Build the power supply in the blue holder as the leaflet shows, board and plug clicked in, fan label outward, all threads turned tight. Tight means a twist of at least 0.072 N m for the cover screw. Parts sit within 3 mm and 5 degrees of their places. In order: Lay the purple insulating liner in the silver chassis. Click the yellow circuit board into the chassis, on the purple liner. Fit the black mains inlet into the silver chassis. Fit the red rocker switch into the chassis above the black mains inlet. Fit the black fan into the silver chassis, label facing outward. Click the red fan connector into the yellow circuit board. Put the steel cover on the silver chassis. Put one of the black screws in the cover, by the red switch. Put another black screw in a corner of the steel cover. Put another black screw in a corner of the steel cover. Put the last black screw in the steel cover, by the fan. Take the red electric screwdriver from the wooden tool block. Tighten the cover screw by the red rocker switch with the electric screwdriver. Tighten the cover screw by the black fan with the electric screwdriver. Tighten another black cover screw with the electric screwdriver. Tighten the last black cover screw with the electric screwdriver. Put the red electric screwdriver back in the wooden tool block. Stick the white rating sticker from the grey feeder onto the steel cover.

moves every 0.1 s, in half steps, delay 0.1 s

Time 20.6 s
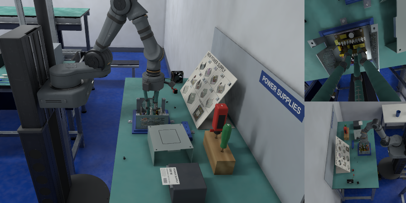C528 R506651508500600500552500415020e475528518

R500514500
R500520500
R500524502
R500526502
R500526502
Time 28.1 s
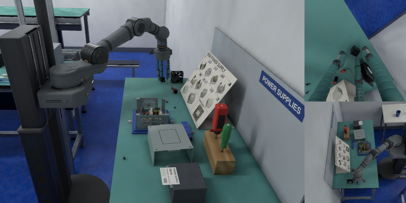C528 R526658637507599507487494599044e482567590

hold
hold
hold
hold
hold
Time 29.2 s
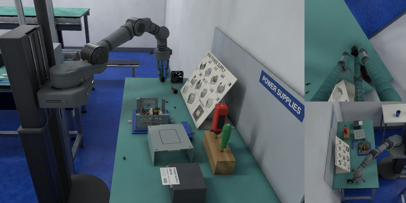C528 R526658637507599507487494599028e482567590

R501474490
R496470464500504500500
R494472438500506502500
R493472412498508504500
R492472398499510506500
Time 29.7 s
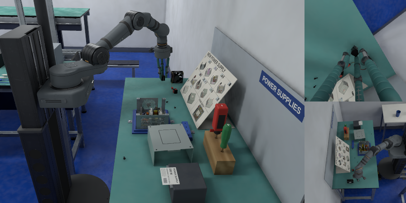C528 R525652627508599507490493599028e481558585

R491474390499510506500
R490474386499510506500
R490474386496510504500
R490472386496512504500
R491472388497512506500
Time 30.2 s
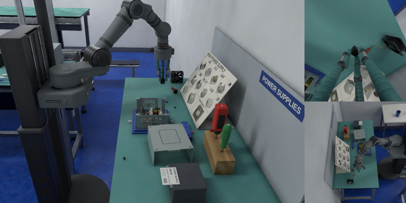C528 R523645598505600506499494600028e480541566

R491472388497510506500
R491474388497510506500
R490474386499510506500
R492474386499510506500
R492474386498510504500
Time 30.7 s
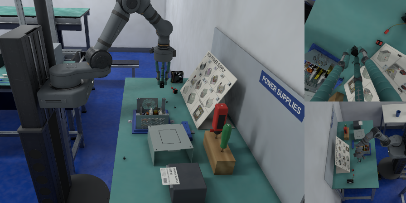C528 R520637568501600505509494599028e476531546

R491474390496510504500
R491474392496510504500
R494482402499510506500
R495490412498508504500
R495502432498506504500
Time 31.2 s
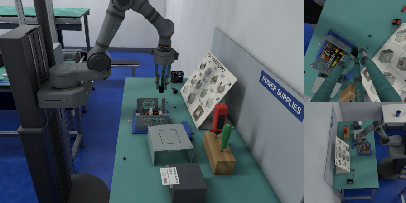C528 R518631540498600505519496598028e472526528

R495510452498504502500
R497516474
R501514488498502500500
R502508498
hold
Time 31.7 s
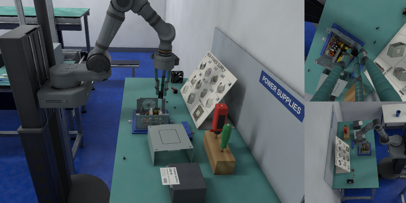C528 R518634531497600504522497598028e473526522

hold
R500500500
hold
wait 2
R498504500502496504500
R498506500505490506500
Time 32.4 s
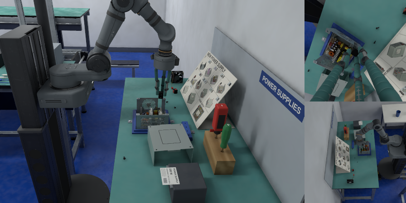C528 R518634531497600504521497598028e473526522

R500508502
R498506504502498502500
R498506504
R500506502500498498500
R500504500499500490500
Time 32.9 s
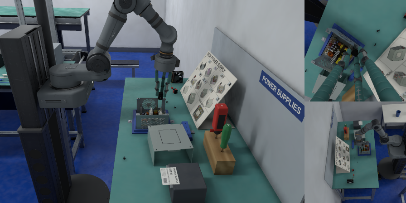C528 R518636531494600506517495598028e476527522

R496502500500500484500
R496500500500500484500
R498502500501500490500
hold
R500500500
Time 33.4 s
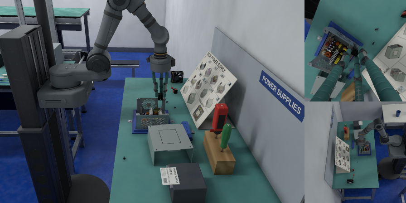C528 R517637531506600506517493598028e469524522

hold
hold
R500514500
R500528500
R500538500
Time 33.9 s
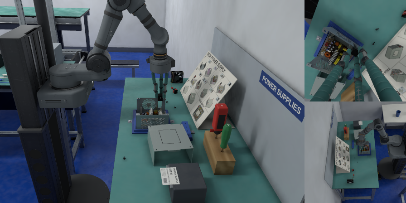C528 R517639531505600506517493598028e470524522

R498542500
R498538502
R500532502
R500524500
R498516500500500498510
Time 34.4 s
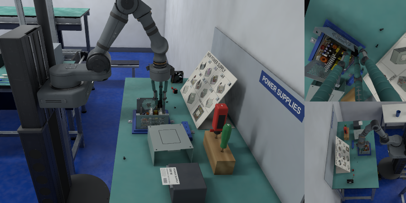C528 R517648531505600506517493598028e477528523

R500508502500500498508
hold
hold
hold
hold
R498486498
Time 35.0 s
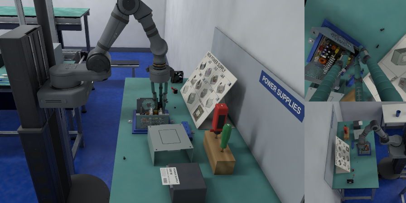C528 R517650532506600506516493598036e479528523

R498470498
R498448496
R498438502498494500508
R514450535498474500500
R529476571496452500500
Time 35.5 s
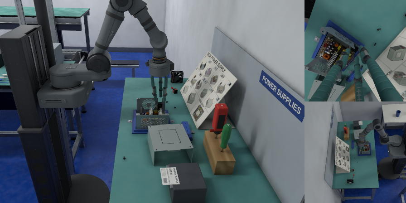C528 R516640531506600506515493599037e471525522

R540498594494438501500
R540510598494434501500
R540518596496434500500
R540524596496434498500
R540528596496434498500
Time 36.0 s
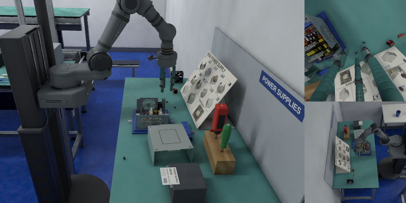C528 R526639554503600504462497593044e479530535

R542528598498434498500
R542528596498436498500
R540528592498438498500
R537524587498442500500
R532522577498448500500
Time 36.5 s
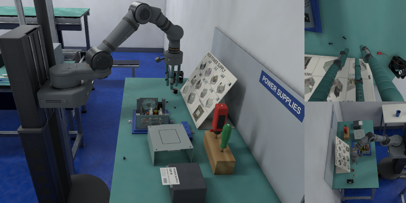C528 R536646579501600501416500555044e491545553

R526518562500458498500
R523512546500468498500
R517506530500478498500
R510506519502486500500
R505502510502494500500
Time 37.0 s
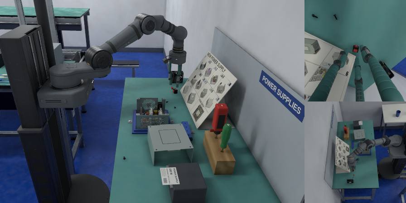C528 R543650595500600499402500522044e496559564

R502500502
hold
hold
hold
hold
R500512498
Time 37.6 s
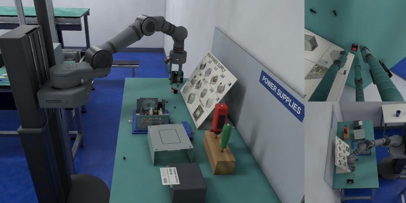C528 R543651596500600500402500519044e496560565

R500524498
R500534498
R500536498
R500528500
R500518500500502500500
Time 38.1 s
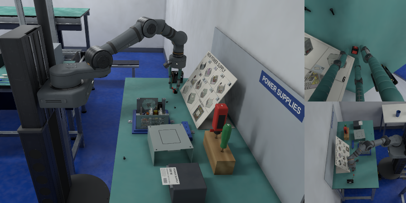C528 R543658595500600500402500519044e497562565

R500508500
hold
hold
R500500500500500500473
hold
hold
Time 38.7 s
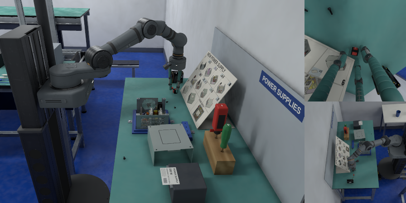C528 R543659595500600500402500520042e498563565

hold
hold
hold
hold
hold
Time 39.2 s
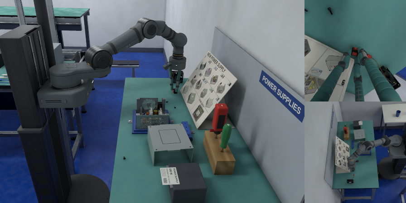C528 R543659595500600500402500520026e498563565

hold
hold
R500486498
R499470494500504500500
R492456481500516500500
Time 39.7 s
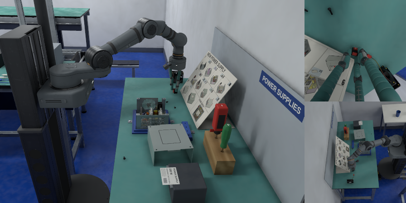C528 R543659595500600500402500520025e498563565

R484452463498532502500
R476456446498548504500
R473466432499558506500
R470472425499564506500
R468472423496566504500
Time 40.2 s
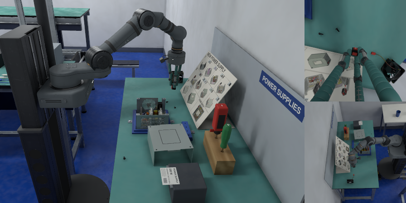C528 R539647584499600500414499551025e494550557

R468472423494566505500
R468472425495566507500
R470474425495566507500
R470474425494566505500
R470472423494566505500
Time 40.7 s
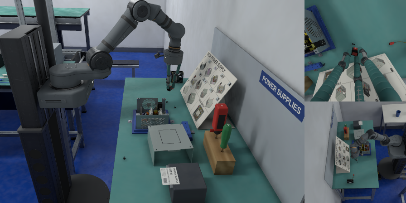C528 R530640564494600499459498591025e488538544

R468472425494564505500
R468474425494564505500
R470476427492564505500
R473484432492560505500
R476494440494552505500
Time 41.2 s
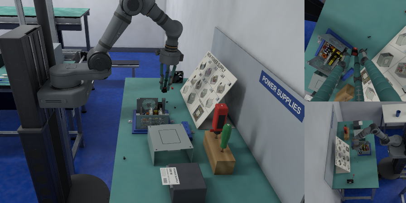C528 R522633544491600499519502598025e480530532

R481504452496540502500
R486510465496530502500
R492514481496518502500
R497514492
R500510498
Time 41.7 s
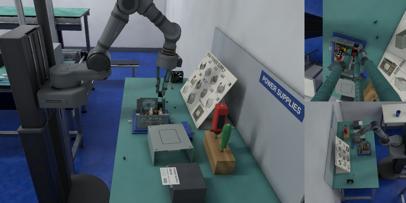C528 R517634532488599500551507586025e478528526

hold
hold
hold
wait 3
R500504502500504500500
R500508504502506500500
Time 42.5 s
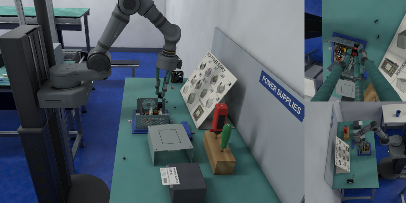C528 R517635532487599499551507586025e479529526

R501508506
R500506504500502500500
R500504502500500498500
R500502500499500494500
R498502500501500488500
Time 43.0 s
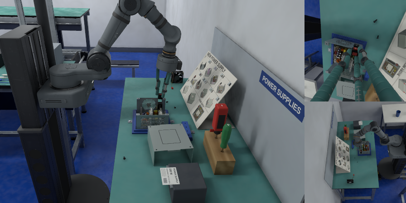C528 R518637533488599500554506584025e480529527

R496504500500500484500
R498502502501500486500
R498502502501500492500
hold
hold
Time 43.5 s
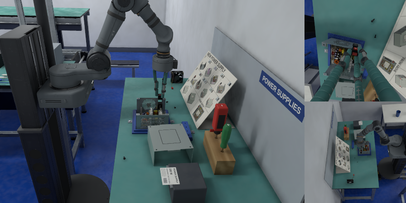C528 R517638533499600500554500584025e473526527

R500500502500500500500
hold
hold
R500508502
R500516502
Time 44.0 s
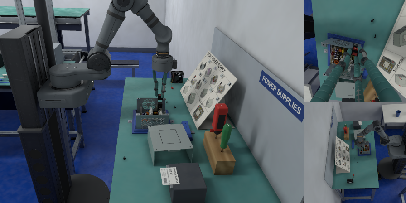C528 R517638533500600500554500584025e473526527

R500516502
R500512502500500500511
hold
hold
hold
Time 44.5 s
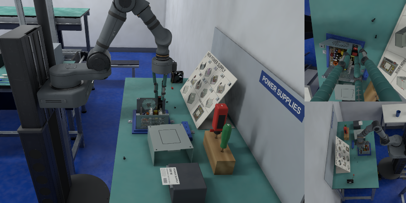C528 R517641533500600500554500584029e475527527

hold
R500500498
hold
hold
R500486500
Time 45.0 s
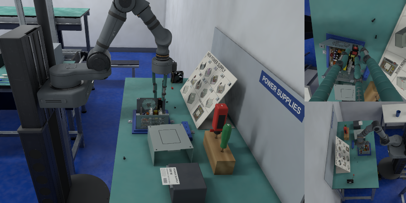C528 R517641533500600500554500584036e475527527

R500472504500498500513
R506466519500494498500
R512470543497486494500
R524482574495476490500
R530496597495470486500
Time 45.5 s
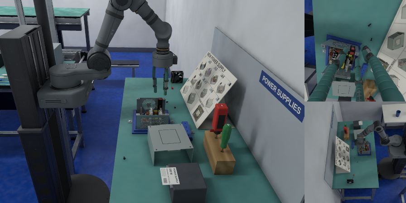C528 R519634539503600500548499588049e471525529

R533504609494466484500
R535504609494464484500
R535502609496464484500
R535502611496464482500
R533502611496464482500
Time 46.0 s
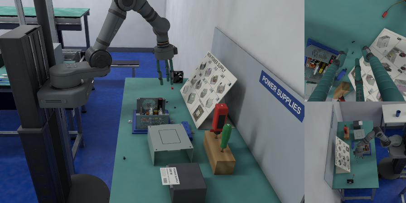C528 R528634568517599498518499598049e472528546

R533502611496464482500
R533504609496466482500
R535504609494466482500
R535502611492464483500
R535502611492464483500
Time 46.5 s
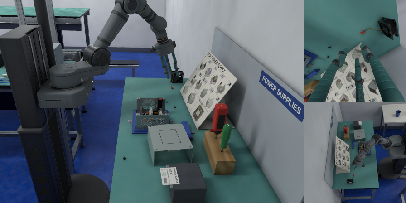C528 R537635597532595500486505599049e474535563

R535502607490466483500
R535502603488468483500
R530502595490472483500
R526502582490476485500
R523500564493480489500
